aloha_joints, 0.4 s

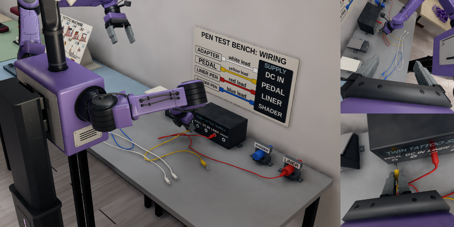R joints 98 29 56 98 40 57 73, 589 -104 51, 53 5 -85, 4 -100 -3, 13. L joints 159 46 27 94 20 -94 145, 470 207 406, -11 -66 -74, -97 -11 24, 94. Torso joints 806. Base. Camera -532 -1237 1023, 58 65 -49, 75 -66 0
[2.767, 0.804, 0.463, 1.644, 0.357, -1.645, 2.531, 1.00, 1.706, 0.501, 0.969, 1.709, 0.691, 0.995, 1.267, 0.13, 0.806, 0.000, 0.000, 0.000]

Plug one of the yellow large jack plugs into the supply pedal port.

[2.767, 0.803, 0.464, 1.644, 0.356, -1.645, 2.531, 1.00, 1.695, 0.484, 0.978, 1.657, 0.724, 0.976, 1.235, 0.01, 0.806, 0.000, 0.000, 0.000]
